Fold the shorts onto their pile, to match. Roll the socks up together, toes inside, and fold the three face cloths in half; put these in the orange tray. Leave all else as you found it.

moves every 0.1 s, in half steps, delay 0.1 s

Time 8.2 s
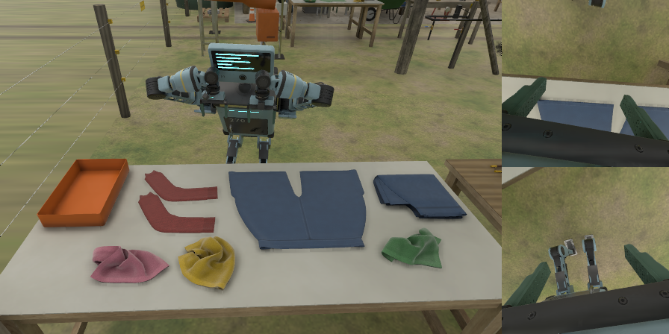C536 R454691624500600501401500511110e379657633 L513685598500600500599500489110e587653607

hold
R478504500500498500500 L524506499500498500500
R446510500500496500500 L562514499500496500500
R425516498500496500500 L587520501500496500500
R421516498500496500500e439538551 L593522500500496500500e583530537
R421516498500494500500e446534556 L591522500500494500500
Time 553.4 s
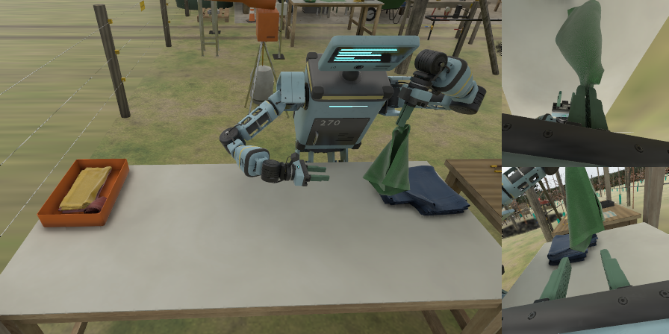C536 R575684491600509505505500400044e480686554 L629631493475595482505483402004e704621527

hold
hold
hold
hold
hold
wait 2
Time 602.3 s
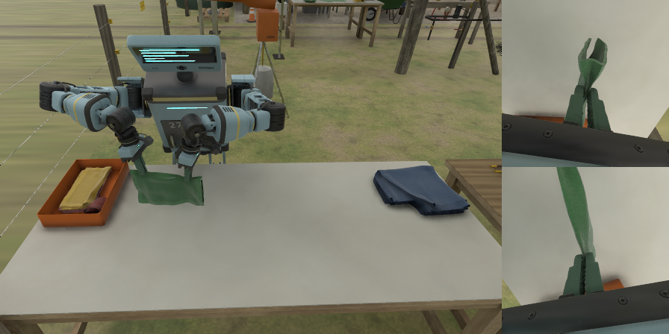C536 R402679482517599497484500401004e323619517 L443679476482598503484500401008e520633512

R500500500
hold
hold
hold
hold
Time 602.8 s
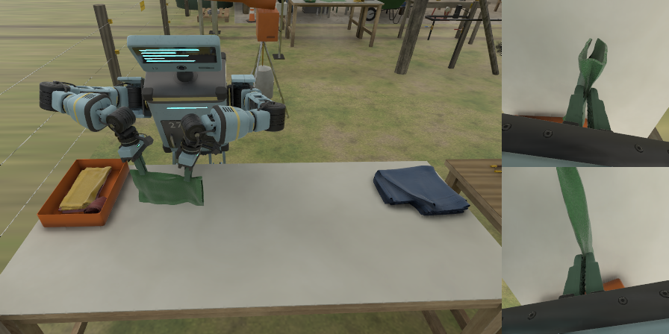C536 R402679482517599497484500401004e323619517 L443679476482598503484500401008e520634512

hold
B500499497
B500497490
B501494480
B501491469
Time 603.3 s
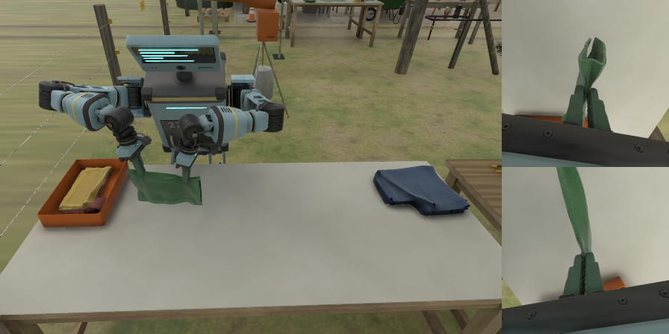C536 R397679483516599497481500402004e319619520 L438679475482598503481500402008e516634509

B501488458
B501486450
B501484442
B501482435
B501480429
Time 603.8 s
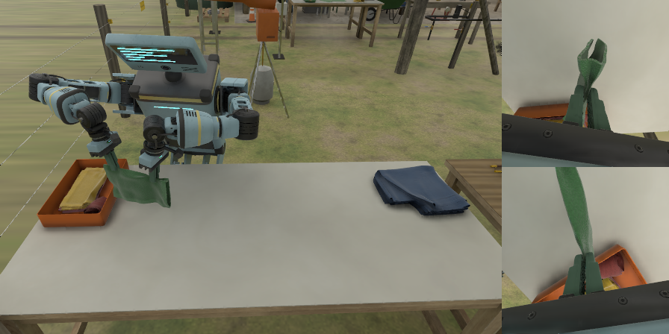C536 R366679491516599493462500408004e297619543 L404679475483598507462500408008e487634493

B502479426
B502478423
B501478422
B501478422
B501478424
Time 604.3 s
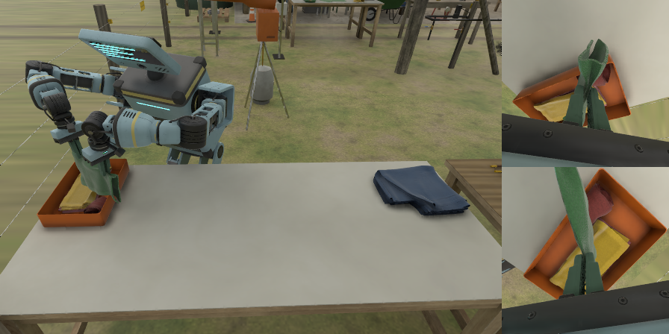C536 R328679511514599490439500421004e278619575 L361679485486598511439500421008e451634482

B501480428
B501481433
B501483440
B501485448
B501488457
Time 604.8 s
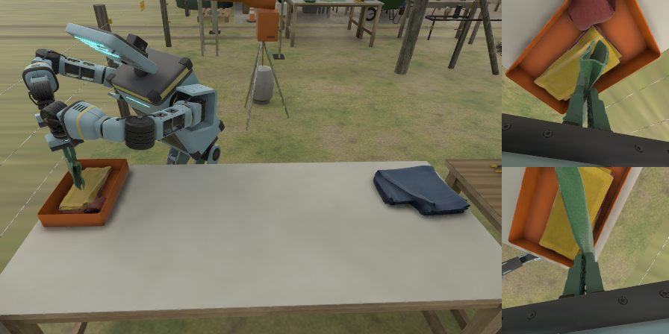C536 R298679539510599486421500439004e265619616 L323679506489598514421500439008e408633480

B501491466
B501494476
B501496487
hold
hold
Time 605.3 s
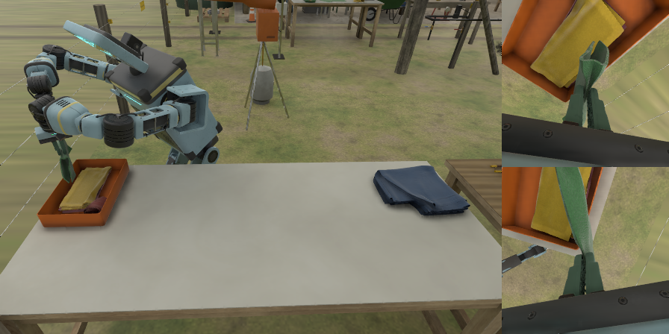C536 R289679551509599485415500447004e263619634 L310679516491598515415500447008e389633482

hold
hold
hold
hold
hold
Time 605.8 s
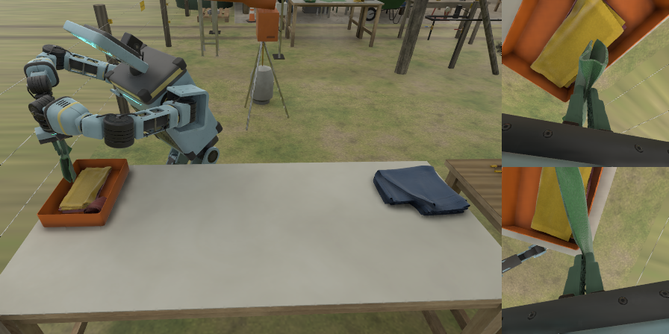C536 R289679551509599486415500447004e263619634 L311679516490598515415500447008e389634482

hold
hold
hold
hold
hold
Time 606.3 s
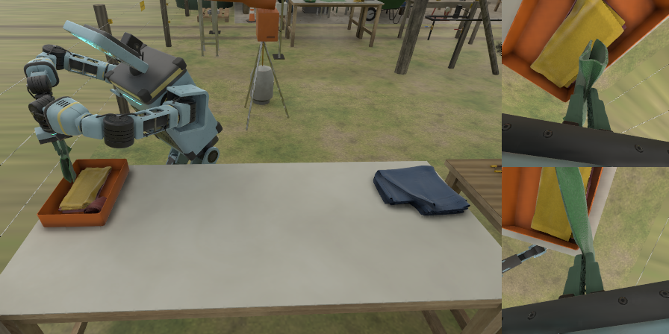C536 R289679551509599486415500447004e263619634 L311679516490598515415500447008e389634482

hold
hold
R494502486499514501500 L477502475499514501500
R490504470497528503500 L455504452497528503500
R487508462497534503500 L446508443497532503500
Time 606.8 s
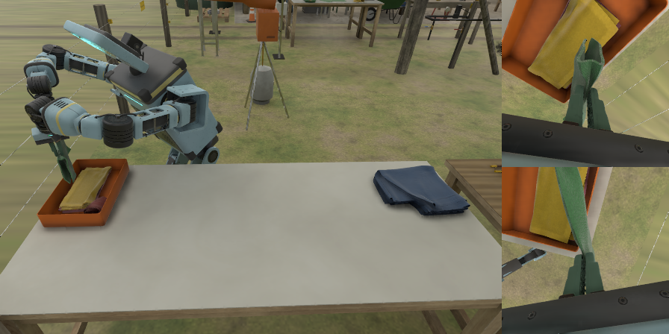C536 R288679548506598484410498456004e264618632 L306679511491598515410499456008e386635484

R486508466499534504500 L446508446496532504500
R487508479499528504500 L450508462496528504500
R489508489499524504500 L455508480497524506500
R489510494499524504500e506488494 L455510489497524506500
R487510496499524504500 L455512489499524504500
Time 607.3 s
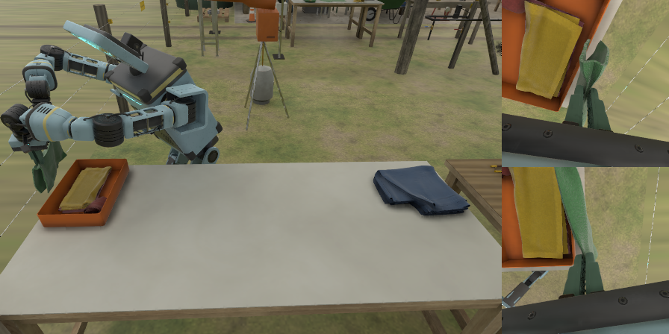C536 R284682543498598482402494481004e265617626 L292682502491598516402495481008e374638492

R487510496499524504500 L456512487499522504500
R489516494499522504500 L458514489497520506500
R492528497500512508500 L472528494499514510500
R494544500500504511500 L486544497500506511500
R496550499499502513500 L496550496499500513500e521524470
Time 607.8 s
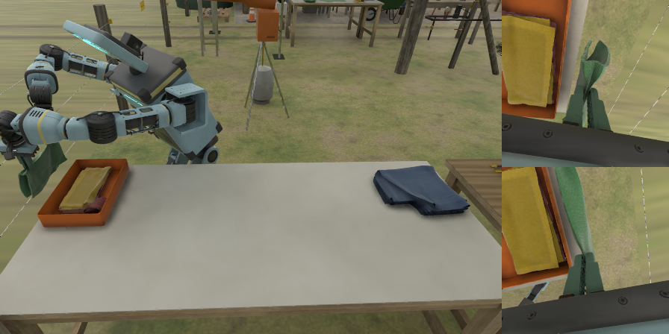C536 R282687542490598482401489495004e266616624 L284687500489598517401489496008e366640500

R499548499499500513500e501506484 L499546499499498513500e525520469
R513532501500500511500e507494482 L514532500499500513500
R531514503500500511500 L530514501499500513500
R541508501499502513500 L541508501500500511500
R541506501499500513500 L542506503500500511500
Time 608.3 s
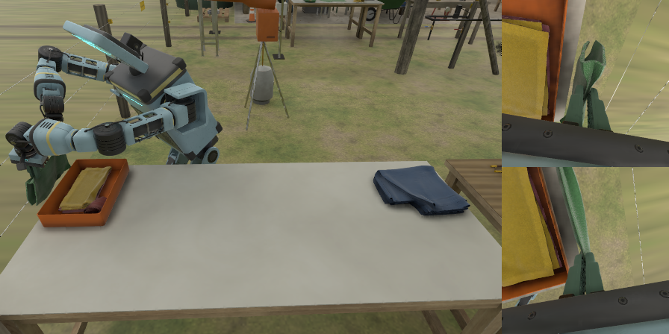C536 R286696542479596481403478495004e267617619 L287696500477596516403478495008e376646490

R540508503500500511500 L540508503500500511500
R540508503500500511500 L540508503500500511500
R541510501500500508500 L541510501500500508500
R541512501500500506500 L542512503500500506500e547504476
R541514501 L541514504e542502480
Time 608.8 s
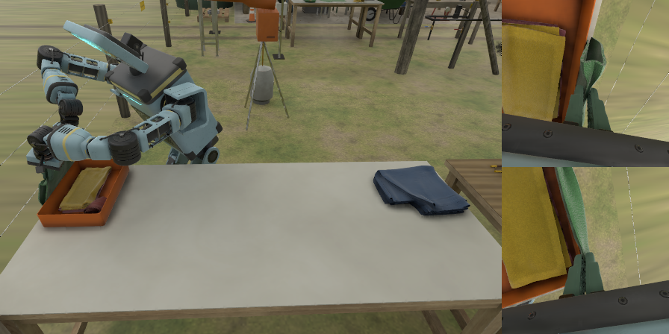C536 R297699542470593481405469495004e271614611 L299699500468594515405469495008e392649480

R541516501500500503500 L540514503500500503500e544506482
R541516501 L541516501e542508483
R540514503500500503500 L538514501500502503500e540506486
R523508503500500503500 L524508501
R507502501 L507502501501500501500
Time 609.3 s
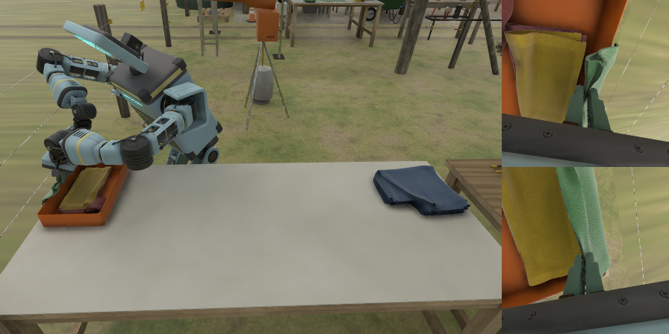C536 R308703543468593481406466495004e276615602 L310702501466593515406466496008e403650475

hold
L499500501
hold
hold
hold
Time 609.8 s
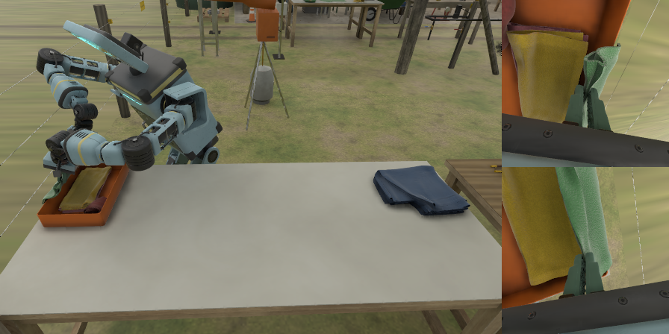C536 R308703543468593481406466495004e276615601 L310703501465592516406466496008e405651474

hold
hold
hold
R514510500 L514510500
R527518501 L528518500
R534522500 L534522500
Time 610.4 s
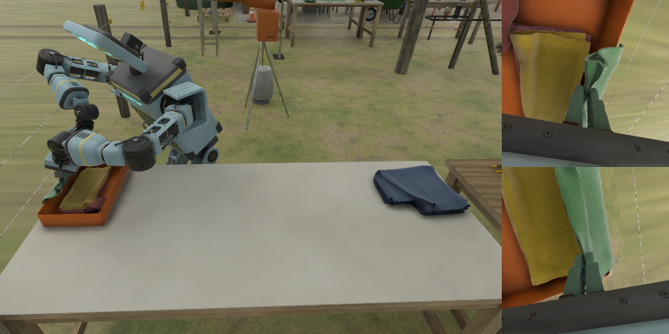C536 R310704543468593481406466495004e277615600 L312704501466593516406466496008e405651474

R534520500 L534520500
R533522501e523504469 L533522501
R531522503e520506472 L531522503
R533522501 L534524503500500497500
R535526501500500497500 L535526501500500494500
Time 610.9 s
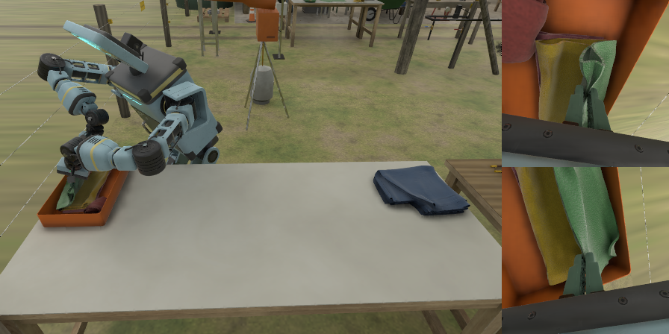C536 R320711544467593481406466495004e283619590 L322711502466593516406466495008e415654472

R535528501500500494500 L535526501
R533526501500500494500 L533528501501500496500
R517524500501500496500 L517526500500500494500
R500524500501500496500 L500524500500500494500
R490526501 L492524500
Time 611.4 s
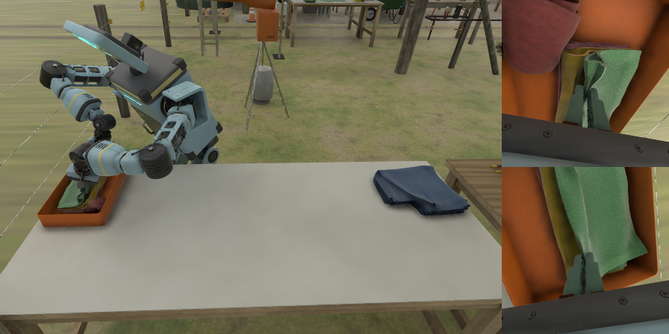C536 R326717544471594481405470495004e284624586 L328717502470594516405470495008e419657471

R489522500499500496500 L492522500500500497500
R494512500 L494514500500500497500
hold
hold
R500500500
hold
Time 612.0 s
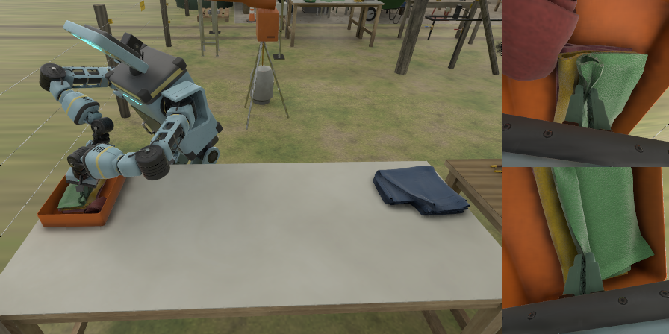C536 R324721544474595481404472495004e282627587 L327721502472595516404472495008e416659472

hold
L501498499
hold
hold
hold
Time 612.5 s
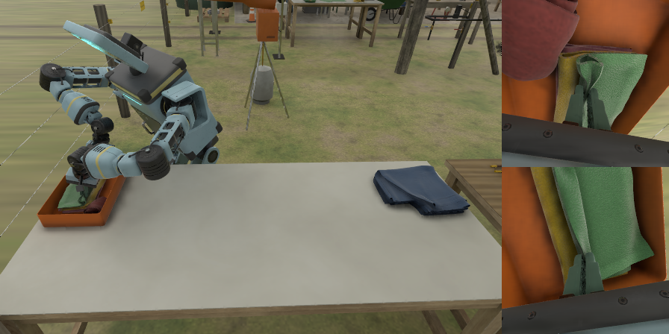C536 R324721544474595481404472495004e282627587 L327721502472595516404472495008e416658472

R507500499500504500500 L504500501499502499500
R514498500501506499500 L508498500500504497500e501490499
R517498500501506499500 L508498500501506499500
R516498501499506499500 L508498500500506500500
R516498501499506499500 L510498501499506499500
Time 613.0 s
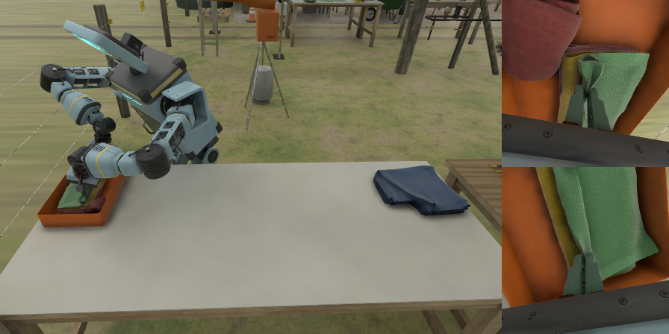C536 R327721544474595482404473499004e284628586 L328721502473595517404473499008e417657472

R516498501 L507498501500504497500
R508498500501504499500 L504498501501504499500
Re506496497
R500500500 L500500500500500500500
hold
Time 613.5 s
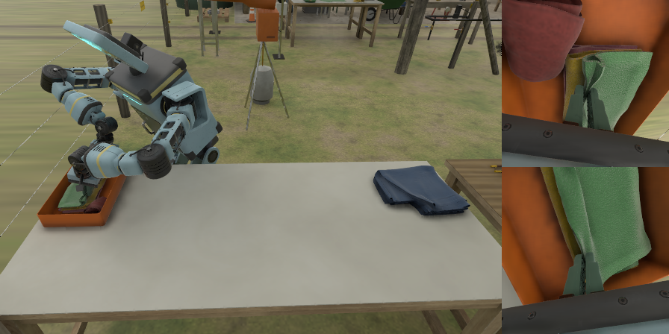C536 R330720544474595483403474501004e285628584 L330720502475595518403474502008e418657472

hold
R500502500500496497511 L500500500500496500507
R500502500500492494526 L503500500500494497522
R500502500499492493500 L503498500500492497500
R500504500499494493508 L503498500500492497523
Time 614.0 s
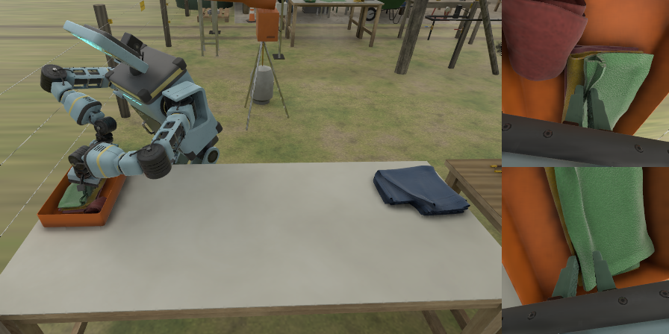C536 R330721544478596482403477498029e284628585 L330720502475595517403475498008e418657472

R503508500500496486500 L507500501499496493500
R506510500501498479500 L508500503500500489517
R506510500501500479500 L510500504501500487500
R508508500500500480500 L511500503501500487500
R517506500500500486500 L514498503500500489500
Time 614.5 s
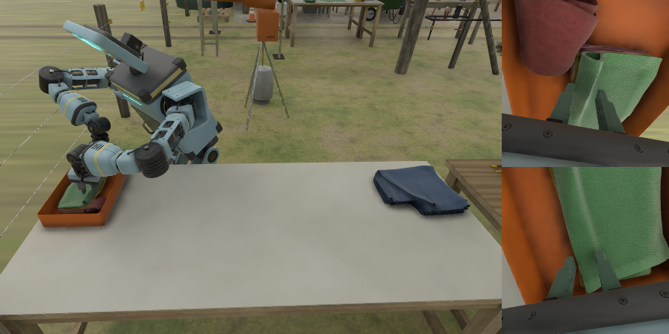C536 R331723544493598482400492495031e278631590 L332720503483597516401483495032e416656472

R524502501501500493503 L516498504500500492500
R527502501501500496500 L517500506501500493500
R527502501500500497500 L517500506501500493503
R527500501500500497500 L517498506500500494500
R524494501500500497505e513496487 L516494504500500494504
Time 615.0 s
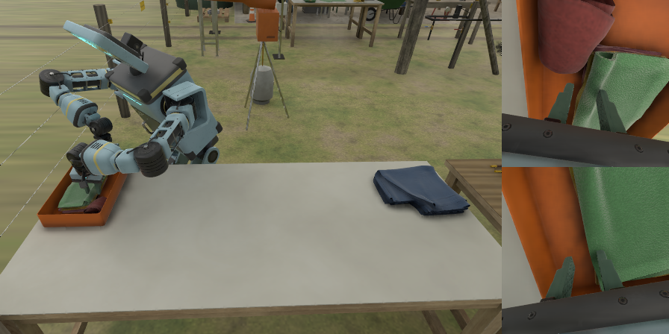C536 R338724544500598483400499495034e278635589 L337719504491598517400491495035e416655472

R507466501499500504500e513466496 L508470500500500494500
R489434500499500513506 L500444494500500494506
R480420500500500514500 L493430493500500494500
R480420500500500514505 L493430493501500493505e487460501
R482418499499500516500 L493430493501500493500
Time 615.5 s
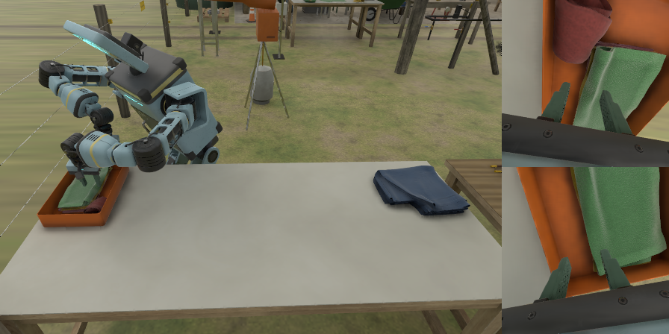C536 R337709544492598482401491495050e280625590 L337707503496598517400496495050e415650472

R483424500500500514500 L496436493500500494500
R490454501501500510500 L497460497
R497486500 L499488499
hold
hold
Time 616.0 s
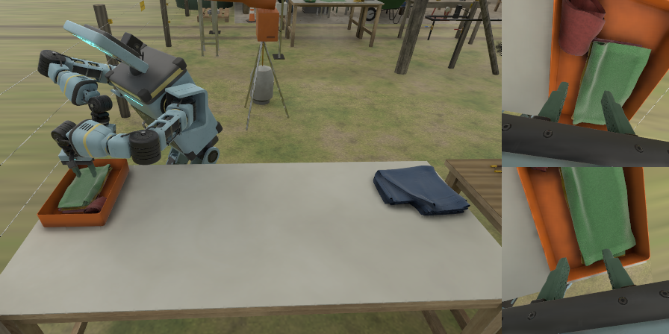C536 R334697544484597482402482495050e283614593 L336696502499599517400500495050e412643472

R473526499501500493493e479516516
R448552499504500487487
R438562500507500484500
R438560500507500484493
R441558500507500484500
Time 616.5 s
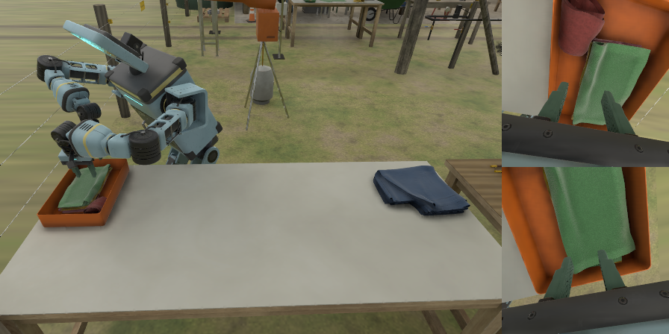C536 R323707544493599486400492495031e275621598 L336696502499599517400500495050e412643472

R443558500506500486500
R459552501
R476542501501502499500e493522504
R486538500e500518494
R490534499e500518494
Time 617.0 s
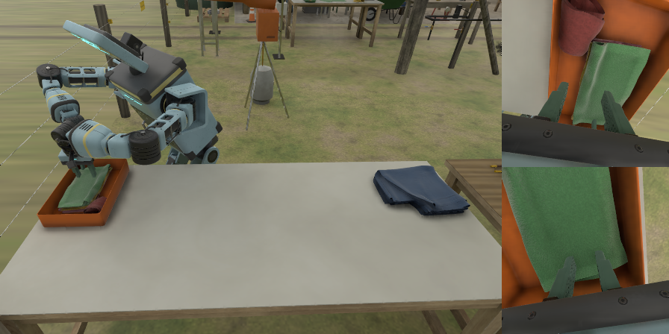C536 R312721544501599490400500495030e268633605 L336696502499599517400500495050e412643472

R493522501
R497506500
hold
hold
hold
R500512500
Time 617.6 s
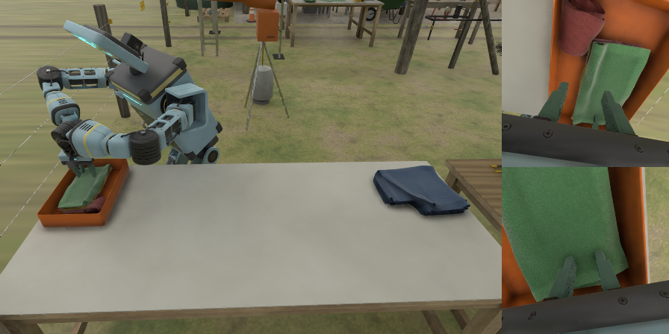C536 R311725544500599490400500495030e267636605 L336696502499599517400500495050e412643472

R500522500
R500516500
R500506500
hold
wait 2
R501502501500500500493
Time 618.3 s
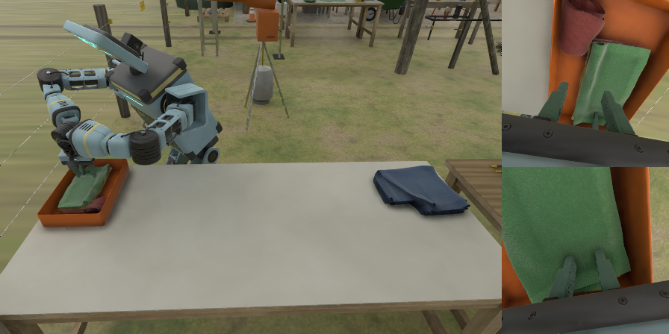C536 R311728544500599490400500496030e267638604 L336696502499599517400500495050e412643472

R506502503500500500490
R508502503500500500494
R508502503500498500490
R507502504
R507502504500500500497
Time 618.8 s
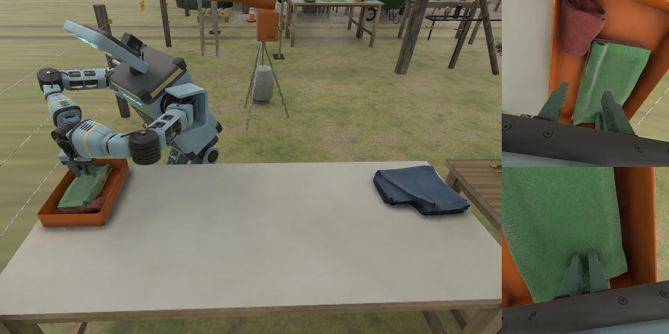C536 R312728545500599489400500495010e268638604 L336696502499599517400500495050e412643472

R507502504
R507502504
R506502503
hold
hold
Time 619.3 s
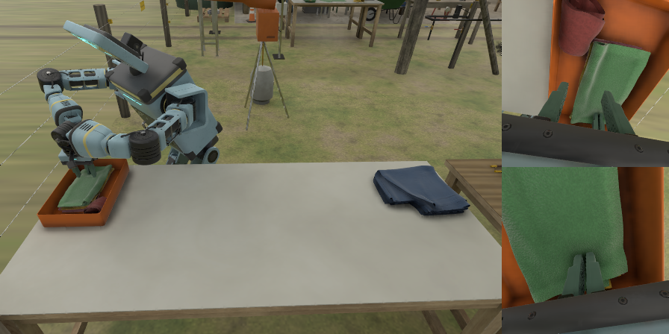C536 R314728545500599489400500495005e268638603 L336696502499599517400500495050e412643472

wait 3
R507502501
R513504501
R516504499
R514498500501500499525
R507480501
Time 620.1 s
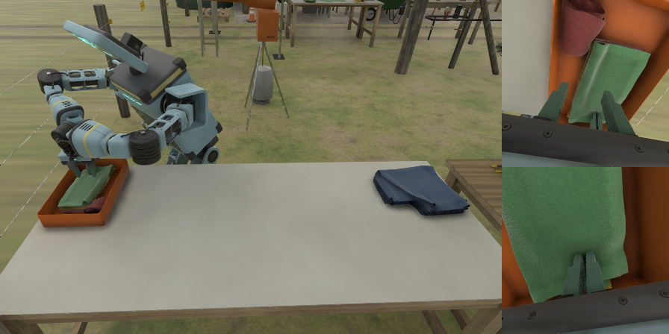C536 R316728545500599489400499495005e269638602 L336696502499599517400500495050e412643472

R499464504500500497531e496474516
R484472507500500492500
R475490509501500482508
R472502511503500477500
R470498510503500477507
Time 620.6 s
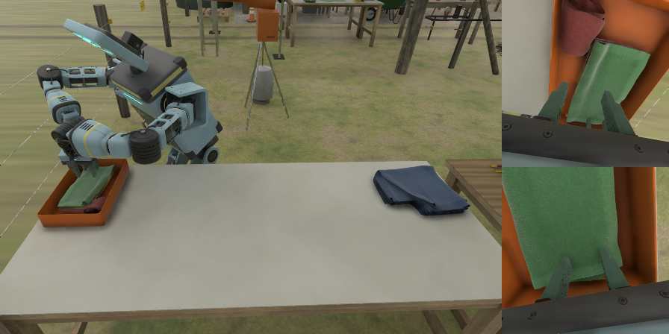C536 R314723547508599490400507495043e266636608 L337696502499599517400500495050e412643472

R472498509503500477500
R473498510501498479500
R483498506501498487500
R494500503501500496500
hold
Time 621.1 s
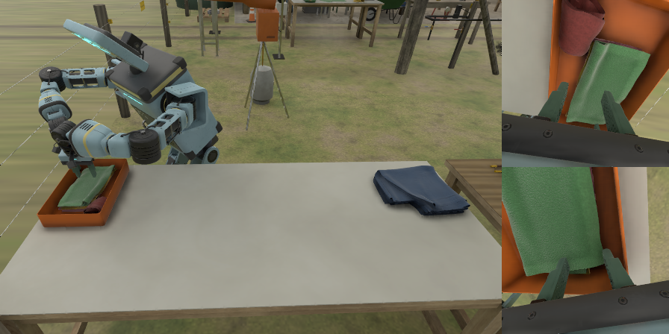C536 R307722549526596492404526495050e261641619 L336696502499599517400500495050e412643472

hold
hold
hold
R499508493500500503500
R499514487500500506500
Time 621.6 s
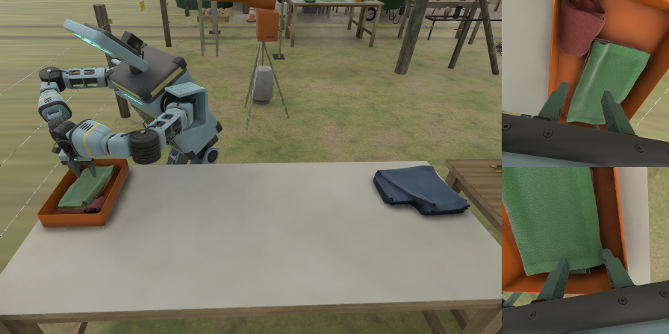C536 R307723549525596492403525495050e261642618 L336696502499599517400500495050e412643472

R499516484499500507500
R499516487499500507500
R499522493
R500526497
R500520500e500504494
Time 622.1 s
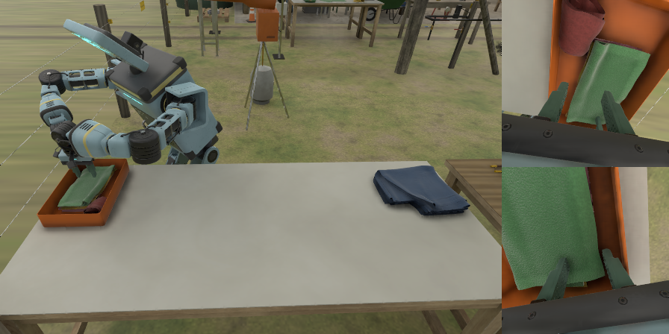C536 R307728546521597492402521495050e263643614 L336696502499599517400500495050e412643472

hold
hold
L497496500500500500500
hold
R499500501501500501496
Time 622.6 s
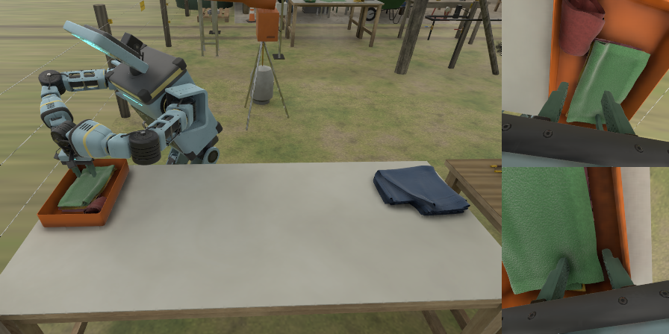C536 R307729546521597492402521495050e263644614 L336696502499599517400500495050e412643472

R500500500
R503500500500500500496
R504500499
R506500500500500500496
hold
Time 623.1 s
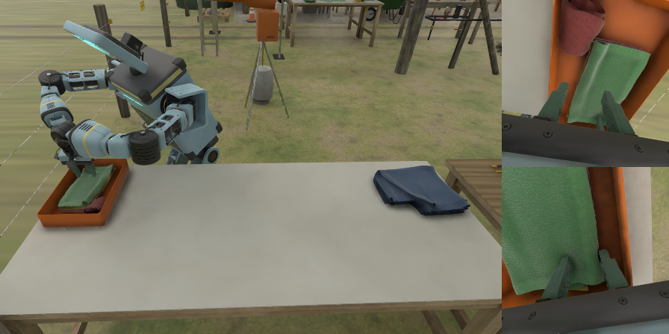C536 R307729546521597492402521495038e263643613 L336696502499599517400500495050e412643472

R506500500500500500496
hold
R506500500500500500496
hold
R503500500500500500496
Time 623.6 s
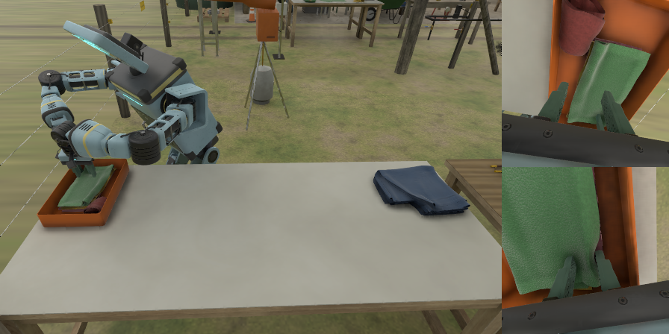C536 R309729546521597492402521495030e263643613 L336696502499599517400500495050e412643472

R504500501
R506500500
hold
hold
hold
R500500500500500506500
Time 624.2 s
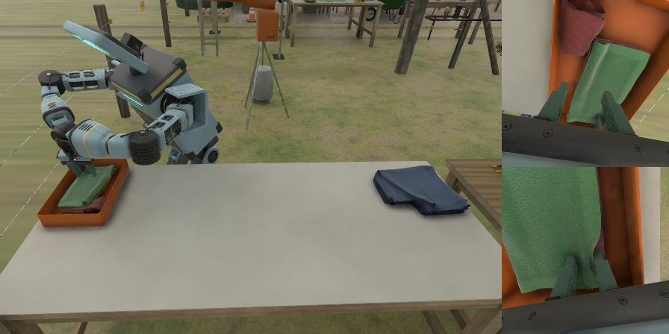C536 R310729546521597492402521495026e263643612 L336696502499599517400500495050e412643472

R500500500499500513500
R500500500499500513500
R500498500499500513495
R503498500500500517500
R503498500500500517497
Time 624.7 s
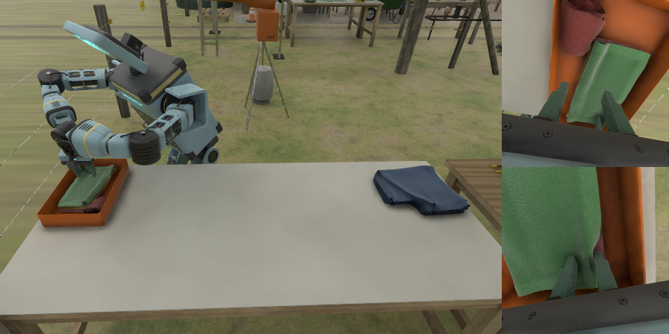C536 R310728546510599491401510495021e265639608 L336696502499599517400500495050e412643472

R503498500500500514500
R503498500500502511495
R503498500
R503498500
hold
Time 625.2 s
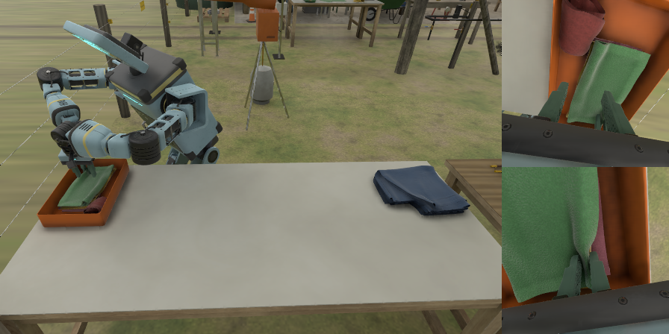C536 R310727546500600491400500496014e267637605 L336696502499599517400500495050e412643472

hold
hold
R500498500
R500494500
R501492501
R501492501
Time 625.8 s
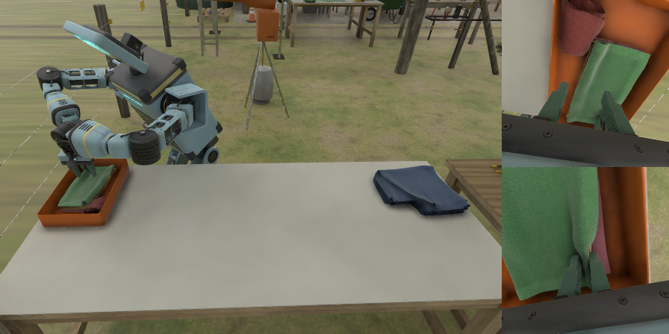C536 R311726546500600491400500496014e267637605 L336696502499599517400500495050e412643472

R500494500
hold
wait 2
R500504500
R500508500
R500512500e503500494
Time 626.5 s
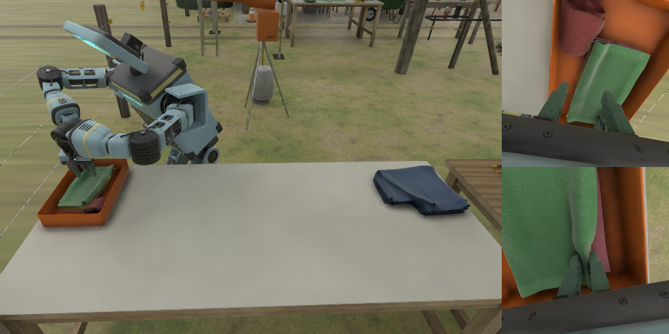C536 R311726546500600491400500496014e267636606 L336696502499599517400500495050e412643472

R500512500500500500504
R499508499500500494500
R497506500500500489504
R496504501500498486500
R497504500500498486504
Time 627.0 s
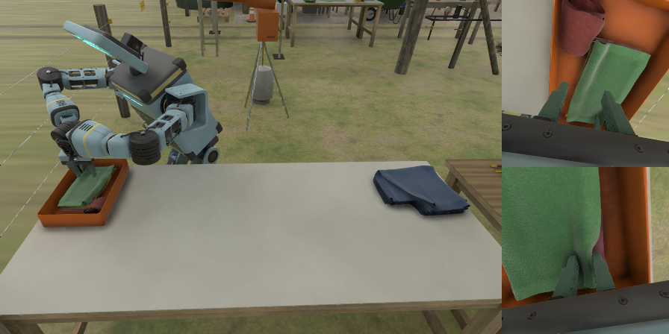C536 R310728546504600491400504496022e266638606 L336696502499599517400500495050e412643472

R496504499501500487500
R496504499501500487504
R494504500500500486500
R494502500499500487505
R496502499500500492500
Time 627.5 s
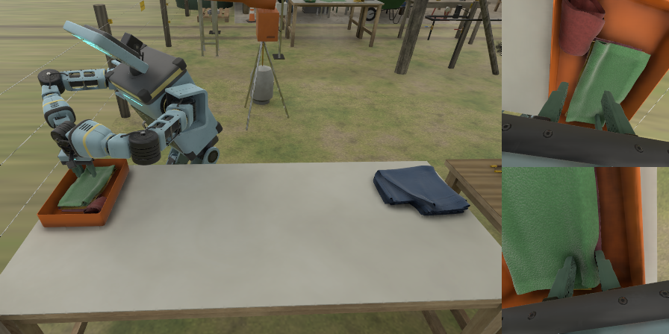C536 R309729546518598492402517495030e264642611 L336696502499599517400500495050e412643472

R496502499501500499505
R494502500
R494502500500500500500
hold
hold
